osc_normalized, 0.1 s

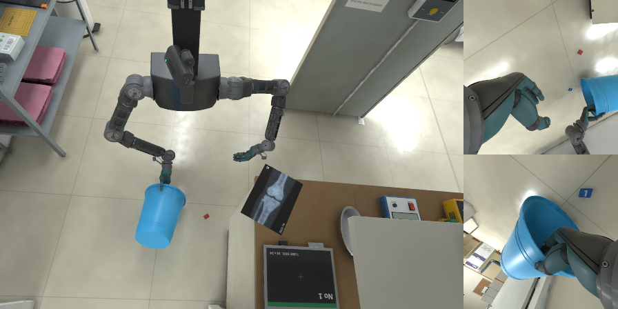R 423 -165 248, 93 -13 35, 34 -4 -94, 0, tips 15 41 124, 22 53 125, 4 55 125, -13 55 120. L 254 303 325, -2 -100 -9, -4 -8 100, 39, tips 15 -19 124, 21 -73 126, 4 -73 125, -12 -74 122. Base. Camera 940 -32 1910, -40 18 -90, 10 98 15

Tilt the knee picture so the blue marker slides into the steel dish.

[-0.038, 0.004, -0.009, -0.001, -0.054, 0.001, 0.99, 0.000, 0.000, 0.000, 0.000, 0.000, 0.000, 0.000, 0.000, 0.000, 0.000, 0.000, 0.000, 0.000, 0.000, 0.000, 0.000, 0.000, 0.000, 0.18, 0.000, 0.000, 0.000, 0.000, 0.000, 0.000, 0.000, 0.000, 0.000, 0.000, 0.000, 0.000, 0.000, 0.000, 0.000]
